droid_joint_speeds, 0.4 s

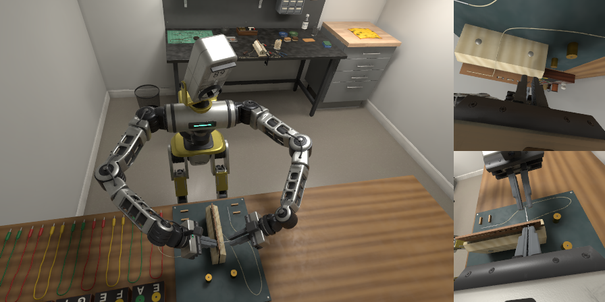R joints 84 29 -86 68 -53 61 -62, 558 -27 957, 1 77 -64, 100 -1 0, 1. L joints 96 30 -111 66 -21 56 97, 559 47 956, -1 -82 -58, 100 -2 0, 11. Torso joints 365. Base. Camera 915 -106 1808, -67 19 -72, 20 98 7

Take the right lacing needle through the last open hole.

[0.00, 0.00, 0.00, 0.00, 0.00, 0.00, 0.00, 1.00, 0.23, -0.15, -0.26, 0.01, -0.07, -0.02, 0.20, 0.90, 0.001, 0.000, 0.000, 0.000]
